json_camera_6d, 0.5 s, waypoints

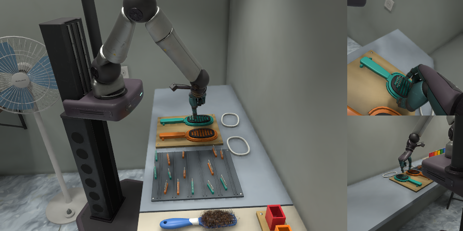R 93 -14 1181, 6 87 49, -2 -49 87, 32, tips 14 14 124, 15 80 125, 7 43 70, -10 41 60, -22 40 55. Base. Camera 647, -6 -87 -49
{"arm": {"position": [0.093, -0.014, 1.181], "rotation": [-0.998, 0.058, 0.015, -0.015, -0.493, 0.870], "gripper": 0.032, "thumb": [0.014, 0.014, 0.124], "index": [0.015, 0.080, 0.125], "middle": [0.007, 0.043, 0.070], "ring": [-0.010, 0.041, 0.060], "little": [-0.022, 0.040, 0.055]}, "base": [0.000, 0.000, 0.000]}

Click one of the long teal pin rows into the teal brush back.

{"arm": {"position": [0.129, 0.077, 1.011], "rotation": [-0.993, 0.100, -0.055, -0.097, -0.485, 0.869], "gripper": 0.033, "thumb": [0.015, 0.014, 0.124], "index": [0.015, 0.080, 0.125], "middle": [0.007, 0.043, 0.073], "ring": [-0.010, 0.040, 0.066], "little": [-0.021, 0.039, 0.060]}, "base": [0.000, 0.000, 0.000]}
